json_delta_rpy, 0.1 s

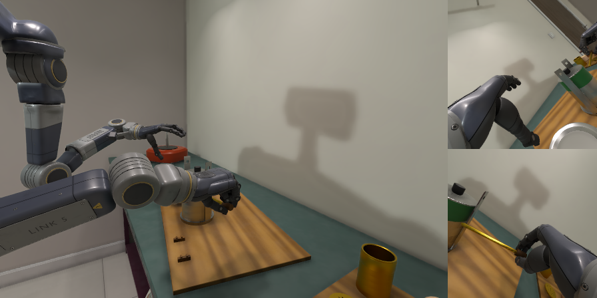R 551 -59 142, 49 27 -83, 76 34 56, 9, tips 14 34 124, 23 57 126, 6 58 125, -10 43 56, -22 42 51. L 429 336 213, 70 -23 -68, -60 33 -73, 96, tips 15 18 119, 21 -112 120, 4 -113 122, -13 -113 118, -28 -110 98. Base. Camera 427 -509 360, 24 95 -18, 97 -24 2

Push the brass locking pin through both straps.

{"right": {"position": {"x": 15.0, "y": 5.7, "z": 11.6}, "rotation": {"roll": 1.1, "pitch": -2.8, "yaw": 1.2}, "grip": 0.00}}
